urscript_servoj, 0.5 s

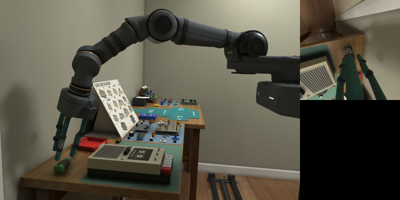R joints 2 -21 73 53 -26 45 -109, 775 141 78, 31 -5 -95, 77 60 22, 49. Torso joints 840. Base. Camera 399 845 350, 14 -98 -13, -99 -15 3
servoj([0.0367, -0.3702, 1.2723, 0.9310, -0.4469, 0.7784, -1.9009])
rq_move(157)
set_torso([0.840])
set_base([0.000, 0.000, 0.0000])

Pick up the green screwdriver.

servoj([-0.0001, -0.3007, 1.4007, 0.7921, -0.4065, 0.7901, -2.0003])
